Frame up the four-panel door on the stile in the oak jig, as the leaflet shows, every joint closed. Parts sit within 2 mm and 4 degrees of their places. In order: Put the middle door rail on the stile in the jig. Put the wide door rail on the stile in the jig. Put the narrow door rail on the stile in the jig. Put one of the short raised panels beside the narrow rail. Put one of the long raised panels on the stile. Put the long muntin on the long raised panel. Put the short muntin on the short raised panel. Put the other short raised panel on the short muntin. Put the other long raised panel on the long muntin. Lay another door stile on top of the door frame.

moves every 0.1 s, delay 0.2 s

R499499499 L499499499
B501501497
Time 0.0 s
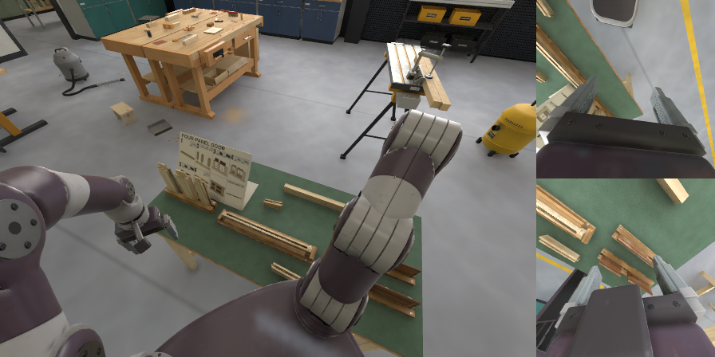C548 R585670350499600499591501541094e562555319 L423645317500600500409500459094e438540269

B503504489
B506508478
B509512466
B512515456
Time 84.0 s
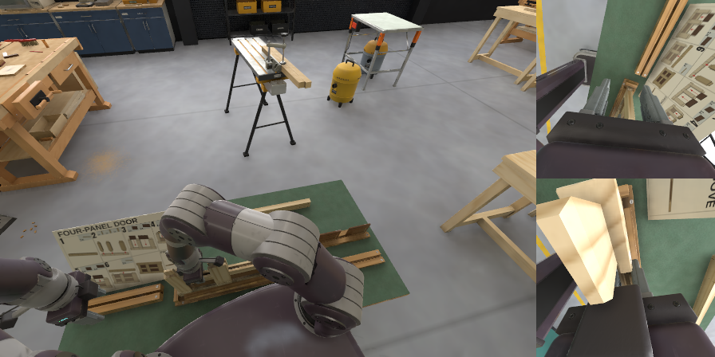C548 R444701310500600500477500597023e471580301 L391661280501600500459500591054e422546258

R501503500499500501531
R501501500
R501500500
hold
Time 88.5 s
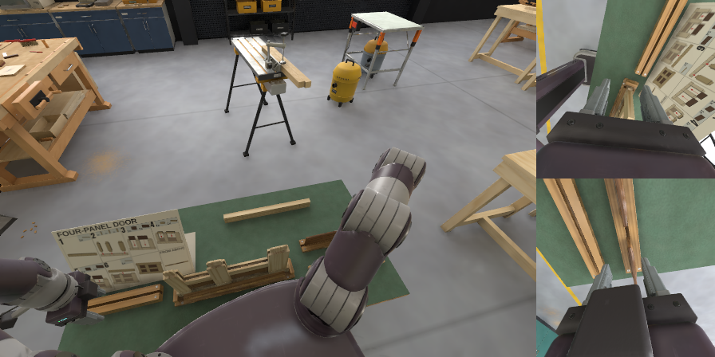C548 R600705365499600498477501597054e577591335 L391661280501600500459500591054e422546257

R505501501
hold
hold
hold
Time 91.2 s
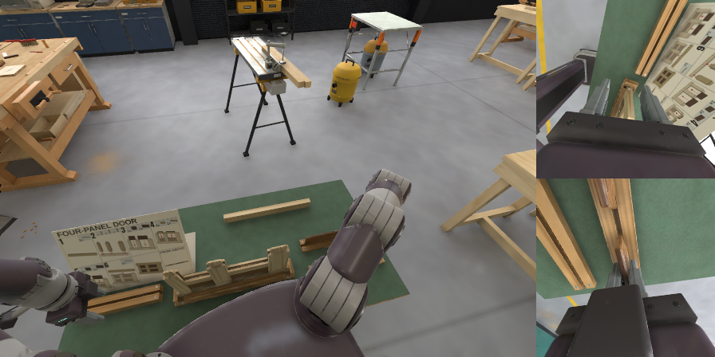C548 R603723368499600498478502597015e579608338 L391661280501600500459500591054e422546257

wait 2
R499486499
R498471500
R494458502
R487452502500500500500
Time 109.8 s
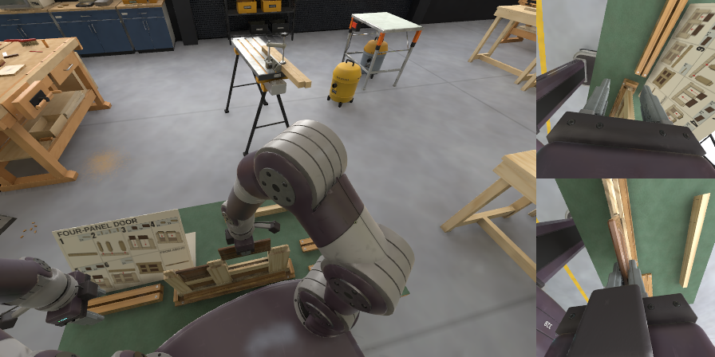C548 R485665319500600500478500597014e511546298 L391661280501600500459500591054e422546257

R501512500
R501512500
R501507500
hold
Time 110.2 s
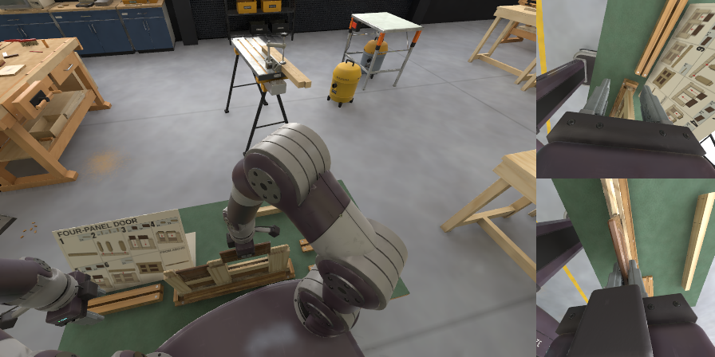C548 R485670320499600500478500597014e508549301 L391661280501600500459500591054e422546257

hold
R501510499
R501520500
R501526500
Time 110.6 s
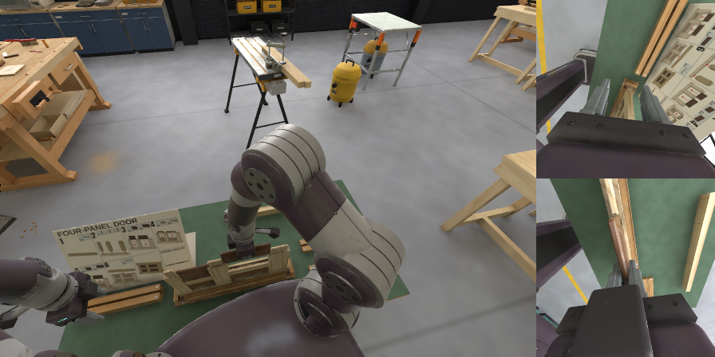C548 R485671320499600500478500597014e507550301 L391661280501600500459500591054e422546257

R500525500
R501522499
R501518499
R502514500
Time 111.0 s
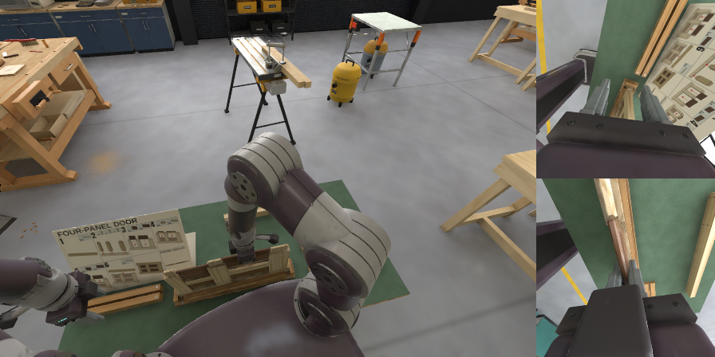C548 R485682319500600500477500597014e501557306 L391661280501600500459500591054e422546257

R501511500
R501506500
hold
hold
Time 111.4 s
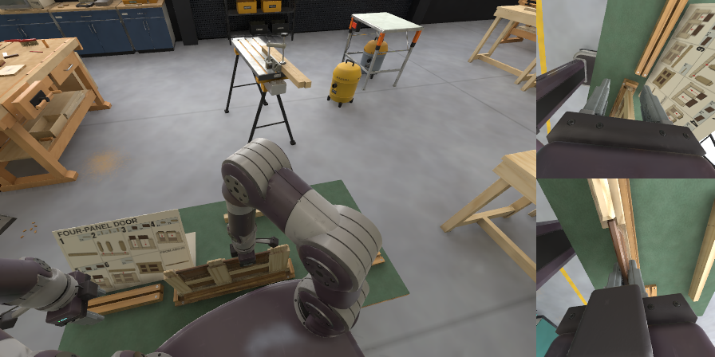C548 R485687320500600500477500597014e498562309 L391661280501600500459500591054e422546258

hold
R501502500500500500540
R501501500
hold
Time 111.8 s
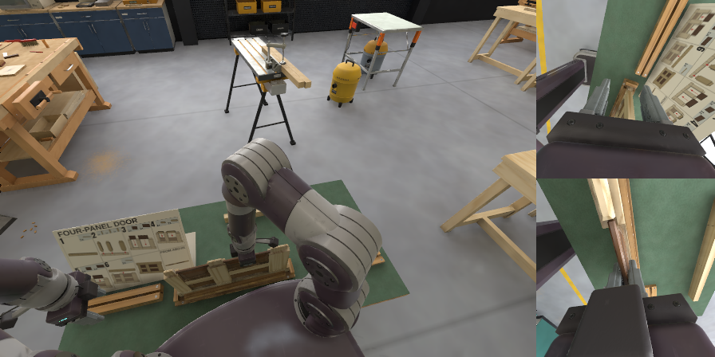C548 R485687320500600500477500597017e498562309 L391661280501600500459500591054e422546258

R501498500500500501500
hold
R501499499
hold
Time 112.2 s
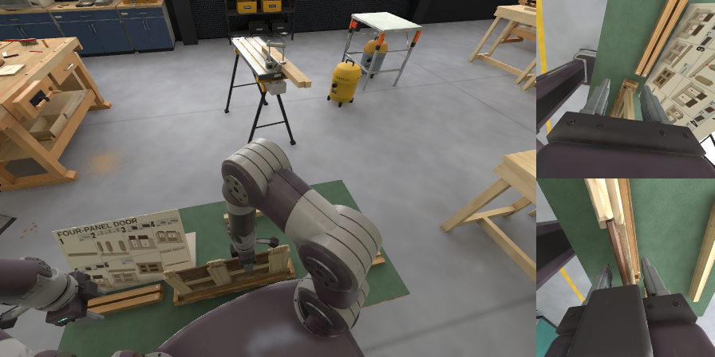C548 R485687320499600500477500597054e498562309 L391661280501600500459500591054e422546257

hold
R501483499
R503467502
R510461512
R518466525
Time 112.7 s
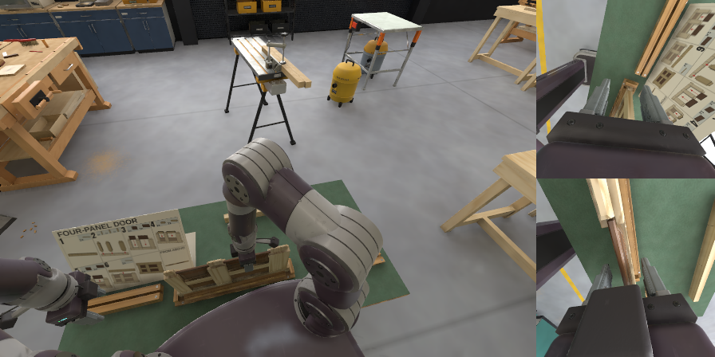C548 R485683319499600500477500597054e502557306 L391661280501600500459500591054e423546257

R525479538
R528495546
R529510548
R528517547
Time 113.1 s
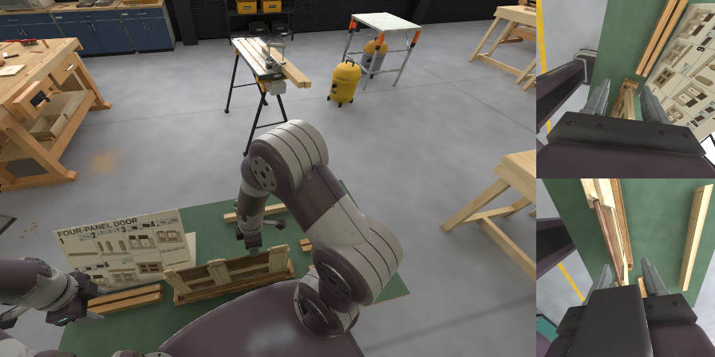C548 R491672329498600500477500597054e510551307 L391661280501600500459500591054e422546258

R528522545501500498500
R527525543
R528527542
R529528541
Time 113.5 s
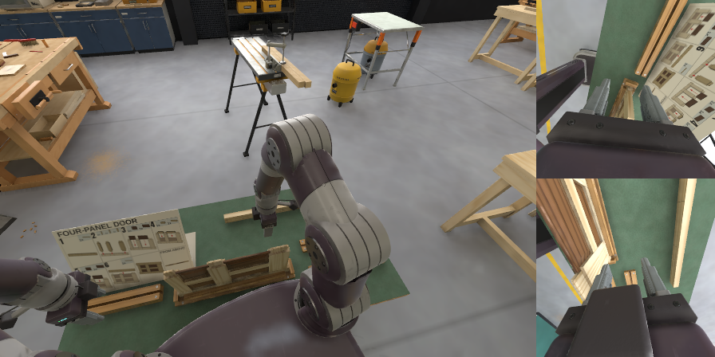C548 R502678348499600498477501597054e515558321 L391661280501600500459500591054e422546257

R529528540
R530528540
R530528539
R531528538
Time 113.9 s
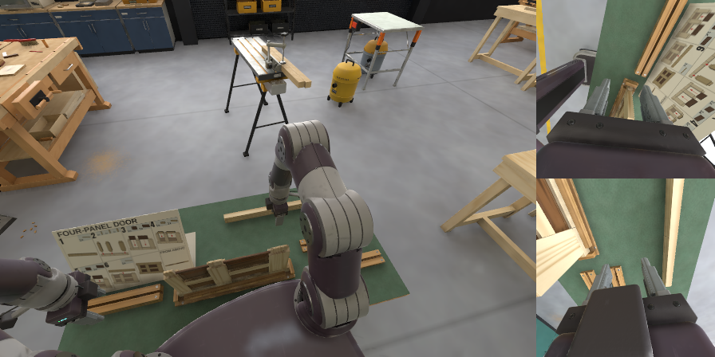C548 R514692367499600498477502597054e522574338 L391661280501600500459500591054e422546257

R531528539
R531528539
R529526536
R527523532
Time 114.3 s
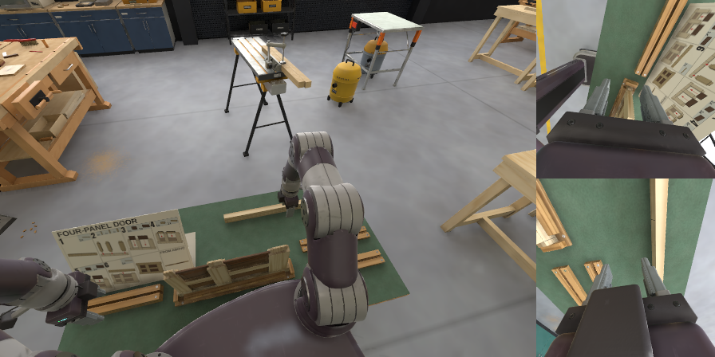C548 R525702382499600498477501597054e528585346 L391661280501600500459500591054e422546257

R522519526
R517514520
R510508511
R504503503501500499500
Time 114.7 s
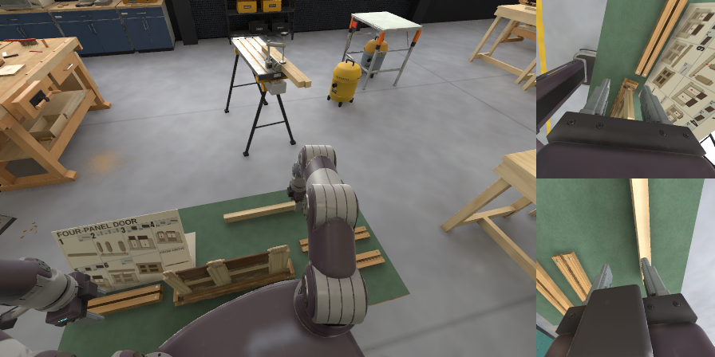C548 R535712395499600498477501597054e535600352 L391661279501600500459500591054e422546257

R501499500
hold
hold
hold
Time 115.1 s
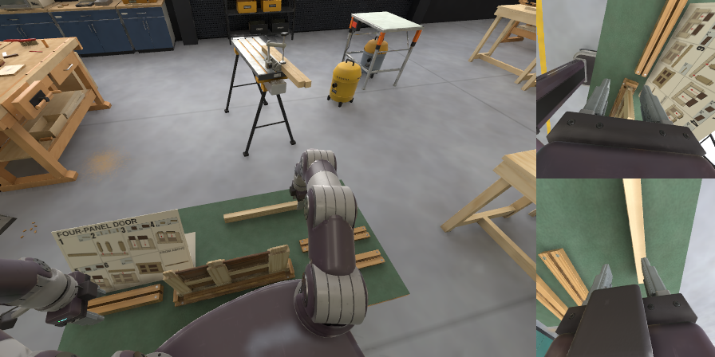C548 R537715398500600499477501597054e536604353 L391661279501600500459500591054e422546257

R482501499
R463502499
R451503499
R448504499
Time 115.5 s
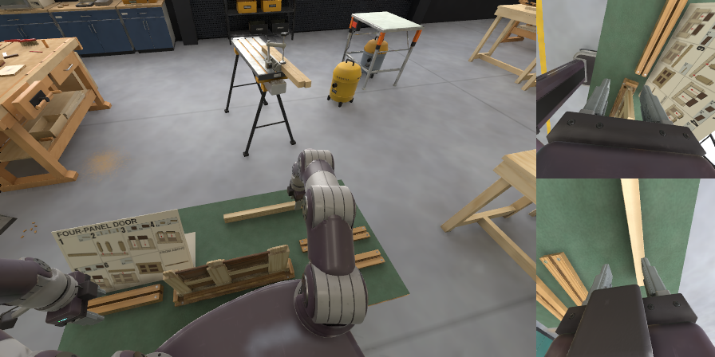C548 R532715398500600499477501597054e534604353 L391660279501600500459500591054e422546257

R448508498
R452511498500500501500
R462518498
R474524499
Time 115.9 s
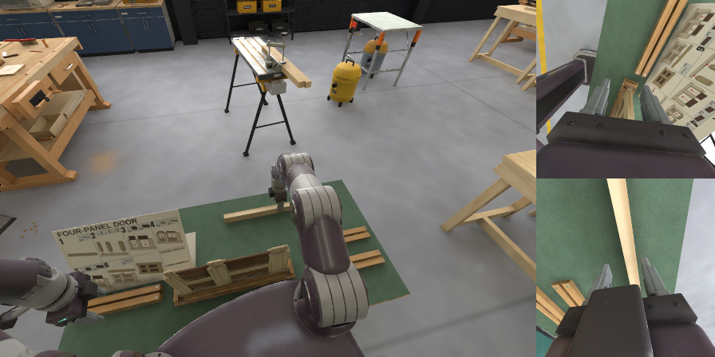C548 R512718398501600499477501597054e521607353 L391661279501600500459500591054e422546257

R487526499500500501500
R496522499
R500513499
hold
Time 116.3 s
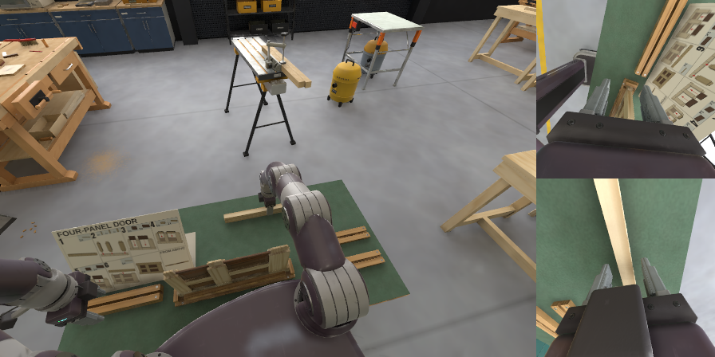C548 R502728398500600498477502597054e514618352 L391661279501600500459500591054e423546257

R501499500
hold
R501499500500500500460
R501499500500500500460
R500499499500500500460
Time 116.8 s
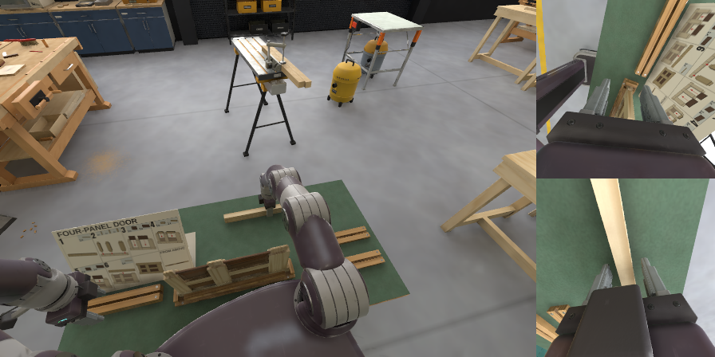C548 R502730398500600499477501597054e514621352 L391661279501600500459500591054e422546257

R500499499500500500476
hold
hold
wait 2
R501486499
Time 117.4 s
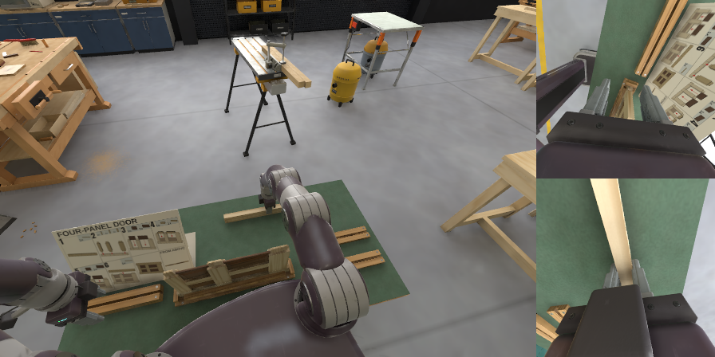C548 R502730398500600498477501597024e514622352 L391661279501600500459500591054e422546257

R501472499
R500458500500502500500
R500450499500505500500
R500448499500510500500
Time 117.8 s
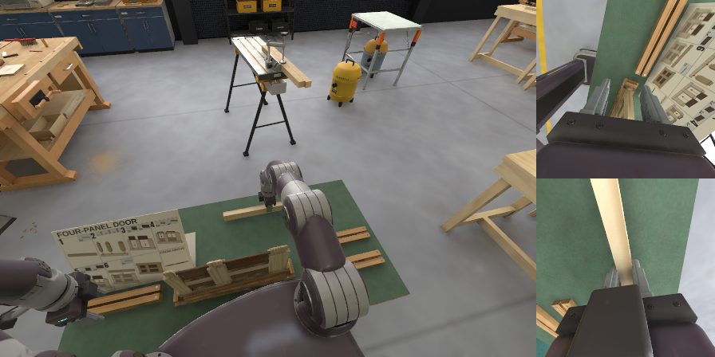C548 R502721397500600499478501598024e514612352 L391661279501600500459500591054e422546256

R500451499499515500500
R500457499499518500500
R500460500500519500500
R501462500500519500500
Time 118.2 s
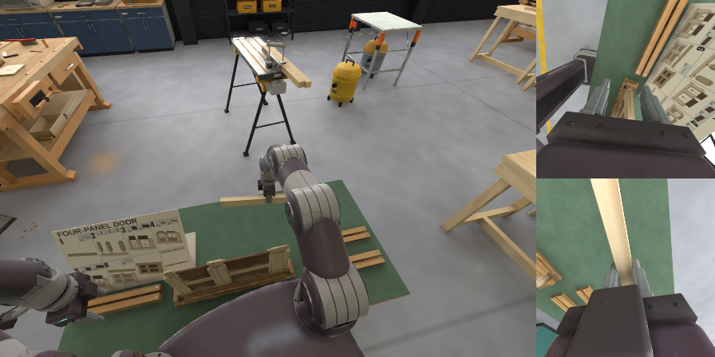C548 R502701398499600499498501600024e515595350 L391661279501600500459500591054e422546257

R501462500500519500500
R500464499499519500500
R500466499499519500500
R500467499500519501500
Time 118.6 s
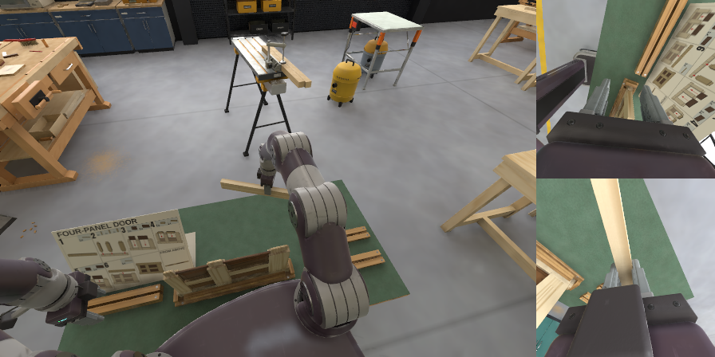C548 R502688398499600499523501597024e516586347 L391661279501600500459500591054e422546257

R500468499500519501500
R500470497500519500500
R500472496500519500500
R498474493500518500500
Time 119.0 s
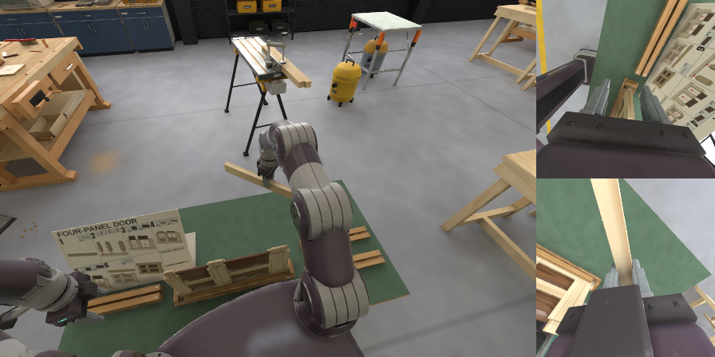C548 R502675398499600499550501587024e517577344 L391661279501600500459500591054e422546257

R497476489500518500500
R495478485500519500500
R494480482499519500500
R494482479499518500500
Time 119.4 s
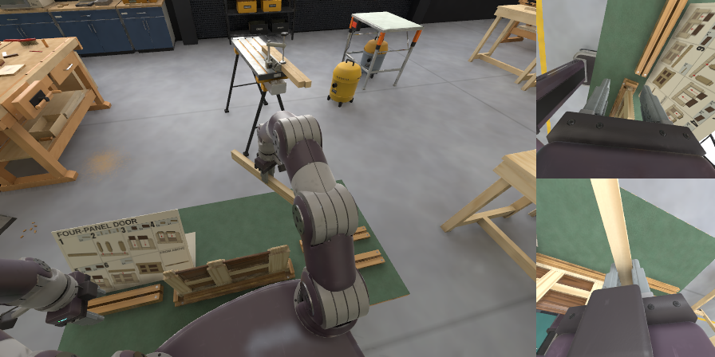C548 R501666394499600500572501569024e517569339 L391661279501600500459500591054e422546257

R493484476500518501500
R492486473500518501500
R492488471499519500500
R491491469499518500500
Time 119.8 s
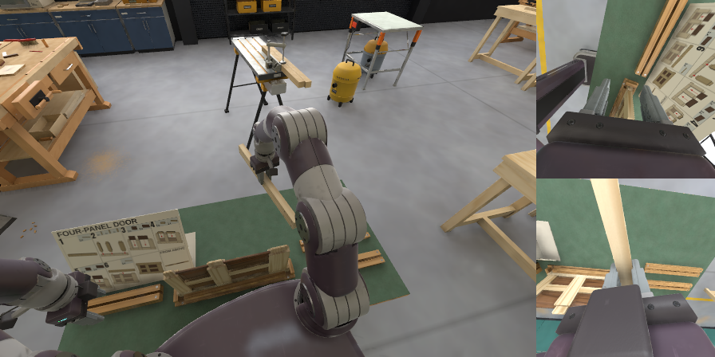C548 R498659386498600501589501547024e517562332 L391661279501600500459500591054e422546257

R490493468499518500500
R489496466499518500500
R489497465499519501500
R489498463499519501500
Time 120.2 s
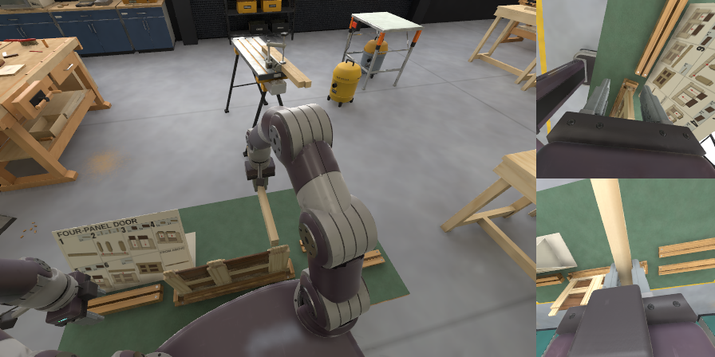C548 R494656373499600501598501520024e516555324 L391661279501600500459500591054e422546257

R488499462499518501500
R488500462499518500500
R488500461499518500500
R488500461499518501500
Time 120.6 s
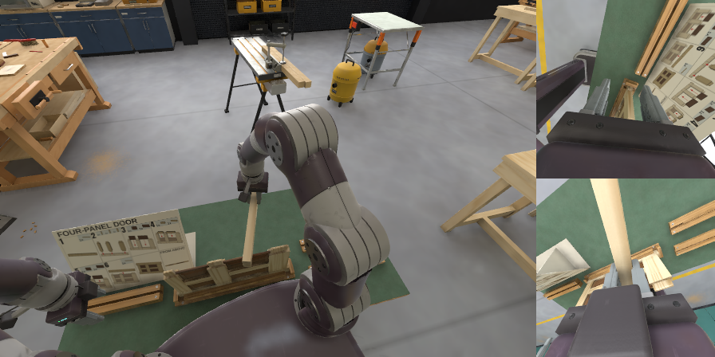C548 R489656358499600501600501492024e514550315 L391661280501600500459500591054e422546257

R488500461499518501500
R488500461499519501500
R488501462499519500500
R488501463499518500500
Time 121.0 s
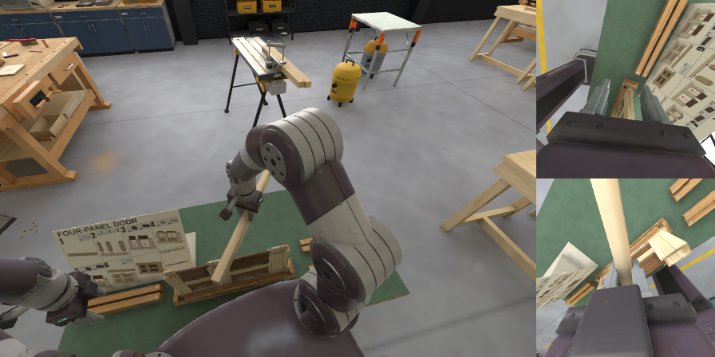C548 R484656343499600502593501464024e513547306 L391661280501600500459500591054e422546257

R489501464499518501500
R490501465499518501500
R490501467499518501500
R490500468499518501500
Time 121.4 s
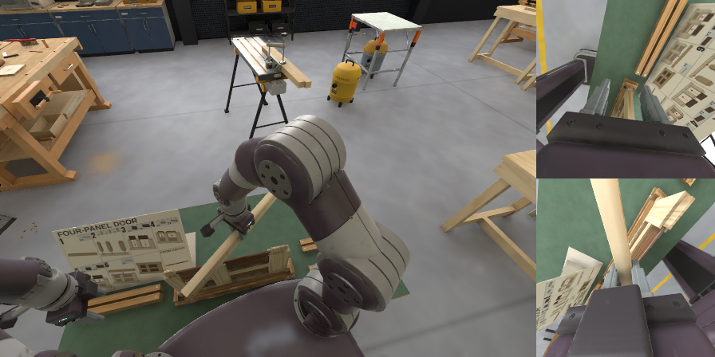C548 R479657326500600502577501437024e512545297 L391661280501600500459500591054e422546257

R491500470499518501500
R492500473499518501500
R492501475499519501500
R493501478499519500500
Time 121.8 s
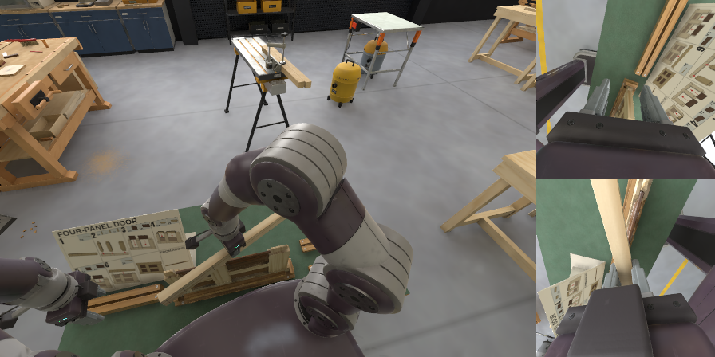C548 R476658316500600502560502420024e511544293 L391661280501600500459500591054e422546257

R495500481499518500500
R496500483499518501500
R496500485499517501500
R498500491499511500500
